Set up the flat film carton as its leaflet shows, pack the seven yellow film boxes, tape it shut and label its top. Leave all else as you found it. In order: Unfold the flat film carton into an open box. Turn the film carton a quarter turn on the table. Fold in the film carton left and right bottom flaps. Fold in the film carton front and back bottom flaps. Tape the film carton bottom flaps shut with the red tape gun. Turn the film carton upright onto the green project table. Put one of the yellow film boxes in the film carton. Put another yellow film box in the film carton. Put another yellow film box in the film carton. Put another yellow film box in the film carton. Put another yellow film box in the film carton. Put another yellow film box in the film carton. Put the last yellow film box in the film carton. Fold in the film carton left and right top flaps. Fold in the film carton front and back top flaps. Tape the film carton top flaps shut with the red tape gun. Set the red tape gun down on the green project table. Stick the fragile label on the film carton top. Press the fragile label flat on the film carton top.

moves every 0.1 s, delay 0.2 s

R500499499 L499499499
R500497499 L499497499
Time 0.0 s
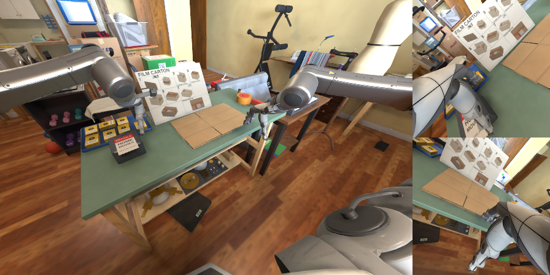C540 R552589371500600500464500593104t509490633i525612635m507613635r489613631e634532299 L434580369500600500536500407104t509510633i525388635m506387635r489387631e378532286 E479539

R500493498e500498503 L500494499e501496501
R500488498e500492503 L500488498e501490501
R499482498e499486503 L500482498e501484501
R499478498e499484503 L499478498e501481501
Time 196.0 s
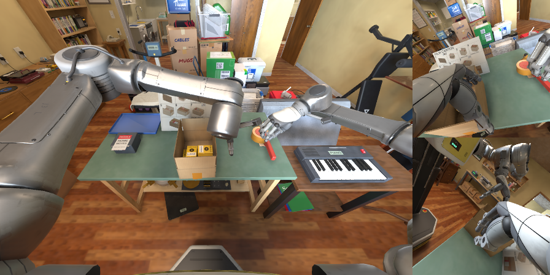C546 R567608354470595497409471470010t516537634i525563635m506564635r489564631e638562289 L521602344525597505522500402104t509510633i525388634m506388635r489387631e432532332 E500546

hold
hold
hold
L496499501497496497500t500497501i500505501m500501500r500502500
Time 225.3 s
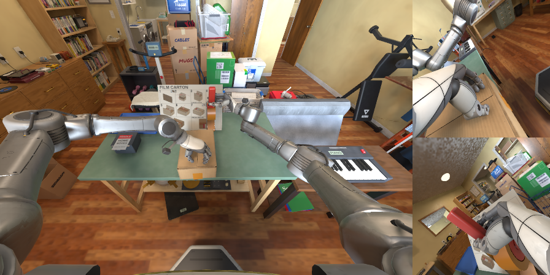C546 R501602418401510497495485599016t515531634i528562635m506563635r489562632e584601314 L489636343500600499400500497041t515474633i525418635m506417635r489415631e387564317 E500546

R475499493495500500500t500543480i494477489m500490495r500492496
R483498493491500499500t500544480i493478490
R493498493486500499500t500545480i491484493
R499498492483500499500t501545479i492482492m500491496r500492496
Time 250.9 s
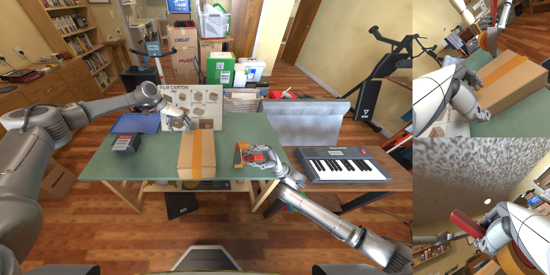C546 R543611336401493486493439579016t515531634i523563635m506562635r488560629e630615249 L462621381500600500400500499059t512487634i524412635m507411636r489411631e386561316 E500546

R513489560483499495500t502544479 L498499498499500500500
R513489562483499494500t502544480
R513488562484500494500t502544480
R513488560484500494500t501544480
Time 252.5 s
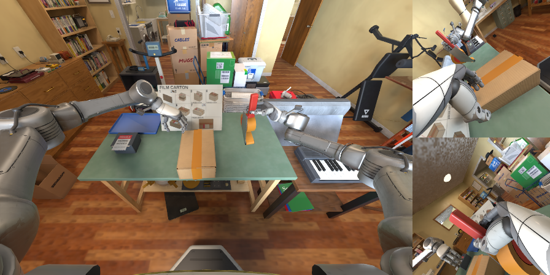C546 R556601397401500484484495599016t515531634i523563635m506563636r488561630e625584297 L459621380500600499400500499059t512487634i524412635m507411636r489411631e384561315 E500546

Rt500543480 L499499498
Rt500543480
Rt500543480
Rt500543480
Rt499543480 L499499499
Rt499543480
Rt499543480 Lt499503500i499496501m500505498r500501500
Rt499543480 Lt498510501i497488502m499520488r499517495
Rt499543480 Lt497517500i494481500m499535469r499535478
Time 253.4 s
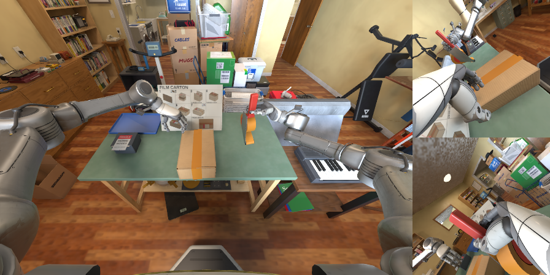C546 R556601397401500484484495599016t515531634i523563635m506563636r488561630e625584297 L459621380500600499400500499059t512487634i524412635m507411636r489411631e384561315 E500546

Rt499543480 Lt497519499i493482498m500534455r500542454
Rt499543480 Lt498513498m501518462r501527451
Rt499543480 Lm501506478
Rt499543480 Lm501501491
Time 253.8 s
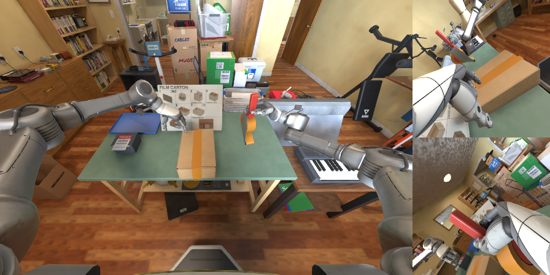C546 R556601397401500484484495599016t515531634i523563635m506563636r488561630e625584297 L459621380500600499400500499069t509506634i518390635m506451595r488454596e384561315 E500546

Rt498543480 Lr500500494
R499498498t498543480 L498499498t501497501i500501501m500500498
R498501498501497497500t498543480 L492498495504501502500t501493501i500505501
R495504498502494493500t498543480 L484497492509503504500t502490501i500508501
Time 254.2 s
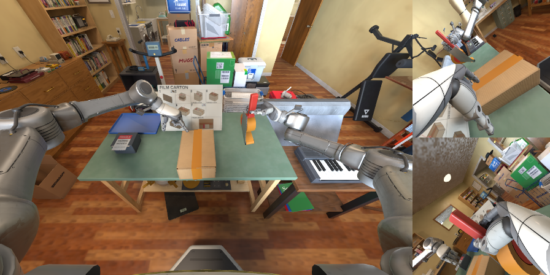C546 R556601397401500484484495599016t515531634i523563635m506563636r488561630e625584297 L459621380500600499400500499073t509510633i516388634m507453581r489457573e384561315 E500546

R491507498504491487500t498543480 L473497488514506507500t502490500i500509500
R489510497506488483500t498543480 L465497484519508509500t502491500i500505499
R490512495507485481500t498543480 L460498482521509511500t502491499i500504498
R491513493508484481500t498543480 L460499482521511513500t502490500i500504499
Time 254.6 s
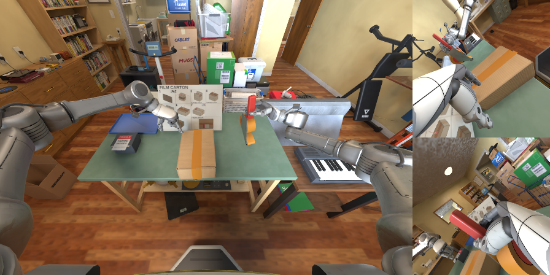C546 R554605396404513475474494596016t515531634i523563635m506563636r488561630e621579303 L451620377493599514400492504055t511498634i516400637m507453580r489457572e374556307 E500546

R493513490509483482500t498543480 L461500483519512514500t502490500i500507500
R496513487510483483500t497543480 L462501483518512515500t502490500i500509500
R497513484510482484500t497543480 L462503483517513515500t502490500i500511500
R498512483511482484500t497543480i497474487 L462504483517513516500t502491500i500511500
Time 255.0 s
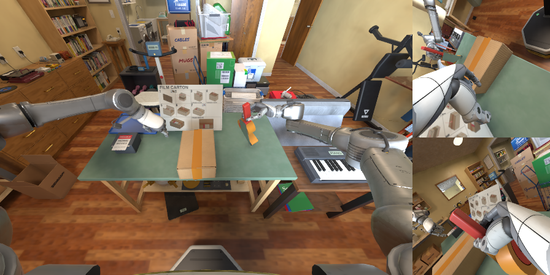C546 R551613393419539457451493587016t515531634i523563635m506563636r488562630e614574311 L434620372480587545405471514040t513486634i517407636m507453580r489457572e363548294 E500546

R500514483511482485500t497543480 L463505484516514516500t501493500i500511500
R504516483512482486500t497543480 L463505485515515516500t501494500i500511500
R511520482514482487500t497543480i495476488 L464506485514515517500t500494499i501510498m500500499r500499499
R517522482515482488500t497543480 L464507486513515518500t500503500i500501500m500500501r500499500
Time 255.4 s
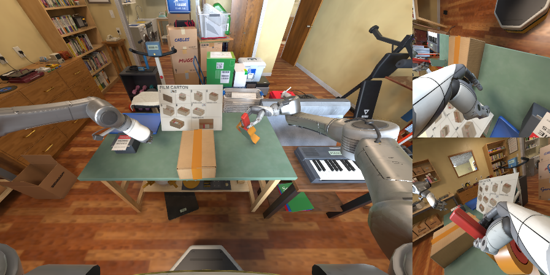C546 R552620386442561446429495571016t515531634i526563635m506563636r488562630e611570315 L419621367474568568418447522023t514476634i517421636m507453580r489457572e355544282 E500546

R521524481516482489500t497543480i494477489 L465507486512516518500t499502500i499500500m500500501
R521525481515482490500t497543480i493479490 L465508486511516518500t499500500i499500500
R522526482515482491500t497543480i492480491 L465509486511517518500t502482496i502517496m500500497r500500498e494492480
R524525485515483492500t498544480i490482492 L465509487511517517500t500499500i500501500m500500499r500501500
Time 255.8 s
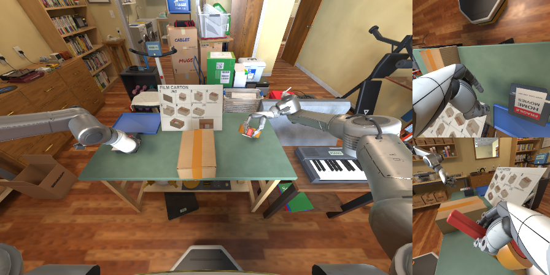C546 R560631379467580450413495549016t515530634i531561635m506563636r488564630e613567314 L404624362477547585440424526020t514475634i516425635m507453581r489456571e351540271 E500546

R527525489514484494500t498544480 L465509488510517517500t500501501i500498501
R529524492514485495500t498542480i492478489 L465510488509518518500t499507502i499492502m500500502r500500501
R530524495513486496500t497540481i494473486m500490495r501492497 L466510488508518518500i499497501m500500501
R530522496513487497500t496539482i497470485m500489495 L466510488508518517500
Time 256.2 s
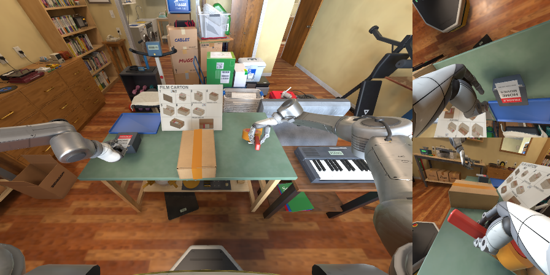C546 R571642375488592463404498526016t516533634i526565636m506565636r488564631e617568311 L390627358491529595467409525014t515471634i517429635m507453579r489457571e348537262 E500546

R528521498512488498500t496538483i499468484 L469512490507517516500
R525519501511489499500t496539482i496470485 L474514495506515514500
R523518502510490499500t496540482i495472486 L484519502503510509500
R522516503509491499500t496540482i495473487m500490496 L493522507501505505500
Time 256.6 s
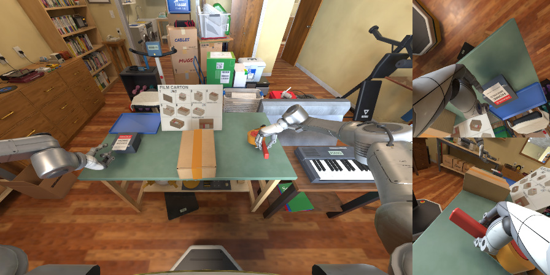C546 R583652375497598478400499508016t516532634i526564636m506564636r489564631e618572309 L377632355510519598496402519016t515472634i516427636m507453580r489456571e347537257 E500546

R519513502507493499500t496540482 L499519509
R513509501504495500500t498531488i496480491m500493497r500494498 L501513506
R506504499502498500500t498512497i500494498m500498499r500498500 L502506502
R502501498t500501499i501501500m499501500r500501500
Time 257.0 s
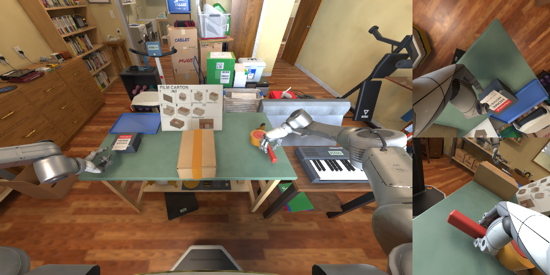C546 R592659376500599490400500496016t515531634i525563635m507563636r489564630e617576309 L374640357516518597503402517016t515472634i516427636m507453580r489456571e347542260 E500546

Rt500501499i501502500m499502500 L501499499
Rt500501499i500502500r500502500
Rt500501500i500502500m500501500
Rt500499500i500503500m500503500r500503500
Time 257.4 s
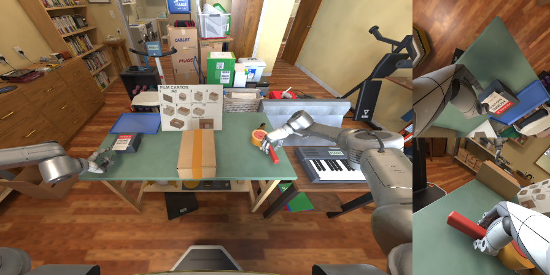C546 R592660377500600491400499495020t515529634i526565636m506565636r489565631e617576308 L374641358516518597503402517016t515472634i516427636m507453580r489456571e347543261 E500546

Rt499496500i500507500m500508500r500507500
Rt499493500i499510500m500510500r500510500
Rt499492500i499511500m500511499r500511501
Rt499494500i499509500m500509499r500510501
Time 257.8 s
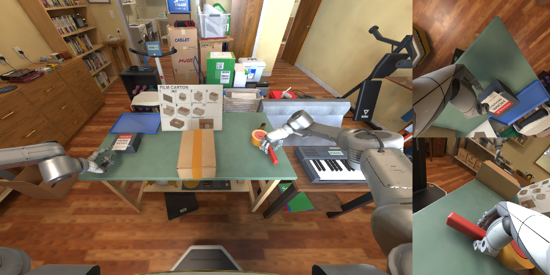C546 R592659377500600491400500495028t515526634i526570635m506571636r489571631e617576309 L374641358516518597503402517016t515472634i516427636m507453580r489456571e347543261 E500546

Rt500497500m500505500r500506500
hold
Rt500501500
Rt500501500
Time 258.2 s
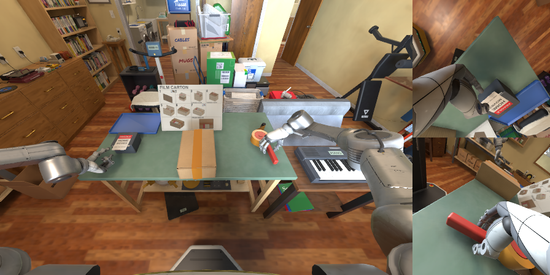C546 R592659377500600491400500495045t513520634i525581636m506581636r489582631e617576309 L374641358516518597503402517016t515472634i516427636m507453580r489456571e347543261 E500546

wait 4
R502499499
L502499499
hold
hold
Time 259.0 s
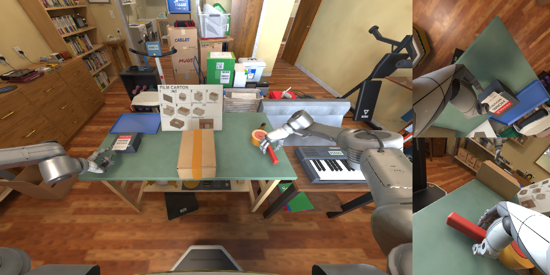C546 R593659377500600491400500495045t514520634i525581636m506581636r489582631e617576309 L374641358516518597503402517016t515472634i516427636m507453580r489456571e347543261 E500546

hold
L500503500
L501508502501499500500
L501512505e502513510
L502513506500498500500
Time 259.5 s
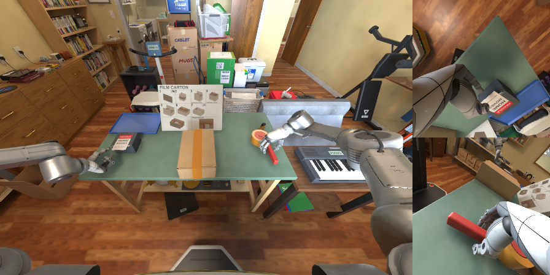C546 R593659377500600491400500495045t514520634i525581636m506581636r489582631e617576309 L374642359515518597503402517016t515472634i516427636m507453580r489456571e347545262 E500546

L502509509
L502506510
L502501512
L503500512
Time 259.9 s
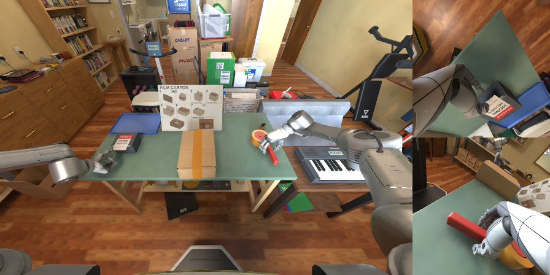C546 R593660377500600491400500495045t514520634i525581636m506581636r489582631e617576309 L375647362514517598503402517016t515472634i516427636m507453580r489456571e348549266 E500546

L503499511
L502499508
L502498504
R500499498
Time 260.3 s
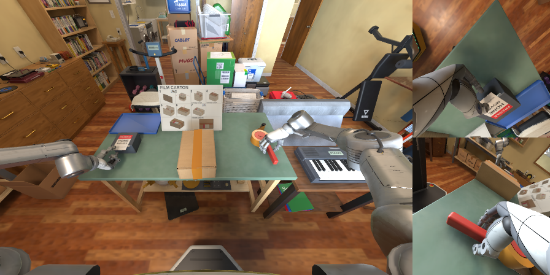C546 R593660377500600491400500495045t514520634i525581636m506581636r489582631e617576309 L376647367513517598503402517016t515472634i516427636m507453580r489456571e350550270 E500546

L500499499
Lt500498500i500503500
Lt501495500i500506500
hold
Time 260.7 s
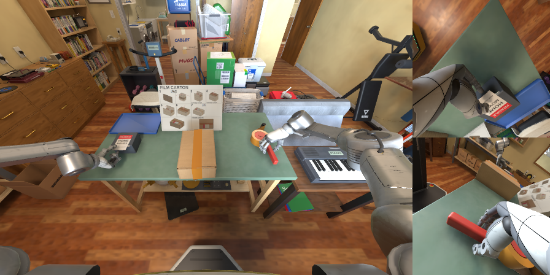C546 R593660377500600491400500495045t514520634i525581636m506581636r489582631e617576309 L376647368513517598503402517016t515472634i516427636m507453580r489456571e350550270 E500546

Lt501496500i501507499
Lt501497500i501506499
Lt500497500i500505500
Lt501497500i500503500
